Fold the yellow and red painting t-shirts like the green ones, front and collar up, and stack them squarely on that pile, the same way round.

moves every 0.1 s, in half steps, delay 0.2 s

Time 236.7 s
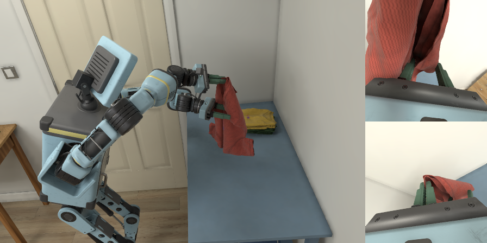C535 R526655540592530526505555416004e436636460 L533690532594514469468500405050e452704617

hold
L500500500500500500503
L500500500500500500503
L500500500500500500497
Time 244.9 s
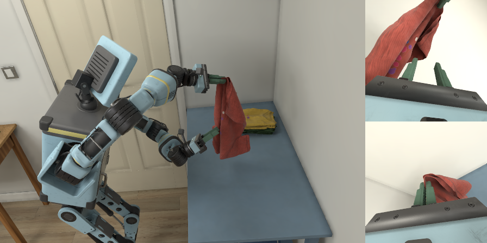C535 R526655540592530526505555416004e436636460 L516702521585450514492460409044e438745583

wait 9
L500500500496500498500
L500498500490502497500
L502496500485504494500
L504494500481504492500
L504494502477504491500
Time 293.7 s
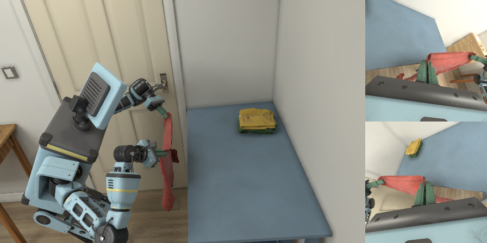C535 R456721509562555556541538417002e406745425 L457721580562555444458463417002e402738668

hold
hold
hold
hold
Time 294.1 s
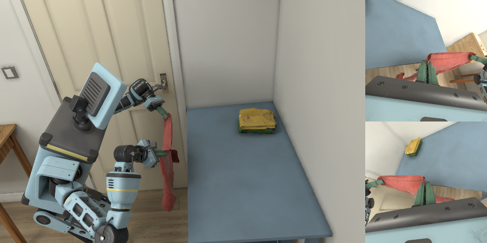C535 R456722509561556556541538417002e406745425 L456721580562555444458463417002e402738668

hold
hold
hold
hold
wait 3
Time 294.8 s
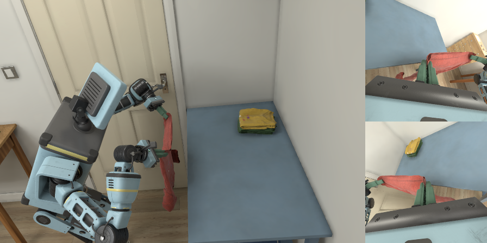C535 R456722509562556556541538417002e406745425 L456721580562555444458463417002e402738668

hold
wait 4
Le512524483
Le522546468
Le524550462
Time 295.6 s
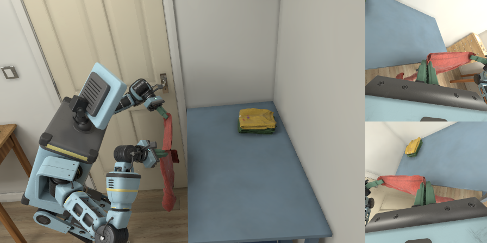C535 R456721509561556556541538417002e406745425 L456721580562555444458463417002e402738668

Le525548458
Le525546452
Le524544448
Le519534458
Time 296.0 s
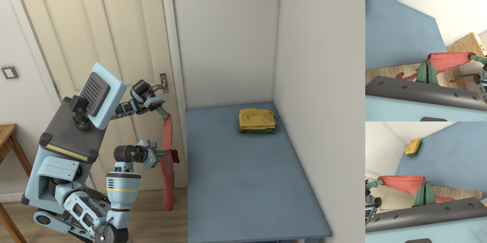C535 R456722509562556556541538417002e406745425 L456721580561555444458463417002e408751658

hold
hold
hold
hold
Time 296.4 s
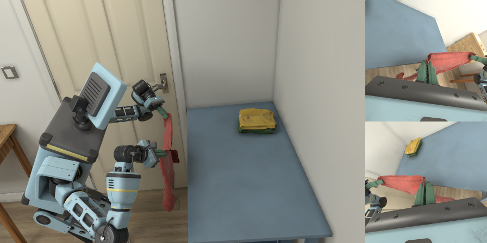C535 R456722509561556556541538417002e406745425 L456722580561556444458463417002e411756652

R502500504 L501500506
R503500510 L505498513
R506500519 L506498521
R508500523 L507498525
R509500525 L511500525
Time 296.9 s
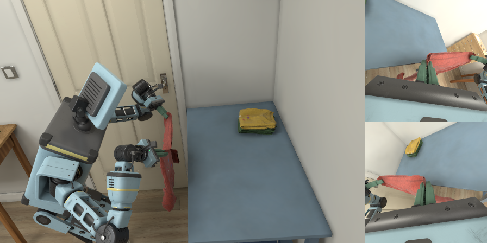C535 R456722510561556556541538417002e407744426 L457721581562555444458463417002e410755653

R512498523 L513500526
R514498522 L516498524
R516500520 L516498520
R518500516 L516500518
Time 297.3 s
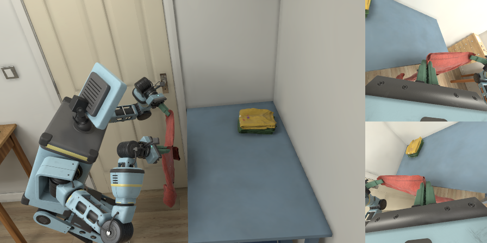C535 R459721515561556556541538417002e411744430 L459721587561556444458463417002e408756656

R519500514 L518500516
R521500514500502498500 L521500514
R523500513 L523500514
R525498509 L525498513
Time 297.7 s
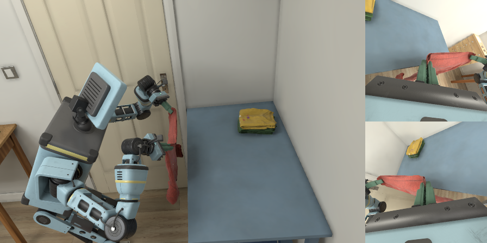C535 R462721519561556556541538417002e414744434 L463721591561556444458463417002e407756657

R525498507 L527498509
R526500505 L528500503
R526502501 L526500499
R525500493 L525500495
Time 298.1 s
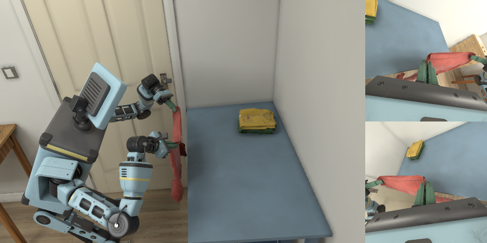C535 R468721521562555556541537417002e416743437 L468721593561556444458463417002e407755657

R524500484 L523500488
R520500480 L520500482
R518500480 L518500480
R516500478 L514500477
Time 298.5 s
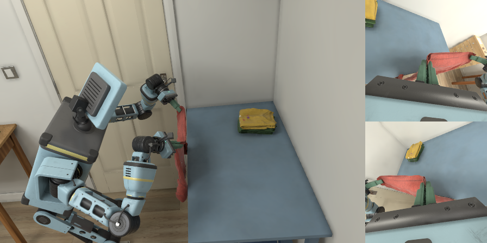C535 R474721520562555556541537417002e417744438 L474721592561556444458463417002e410754654

R513500475 L514500477
R513500475 L513500477
R515500475 L513498477
R516500478500500502500 L516500480500498502500
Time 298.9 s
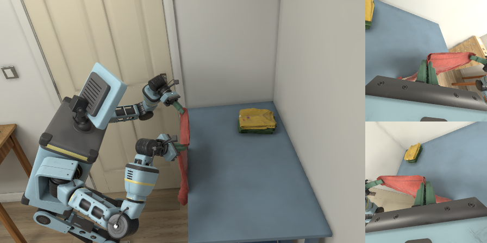C535 R477721515562555556541537417002e415744436 L478721587561556444458463417002e413753650

R516500480500502504500 L518500480
R518498482498502504500 L518500482502498502500
R518498484498502504500 L516500486502498504500
R513500487 L513500489
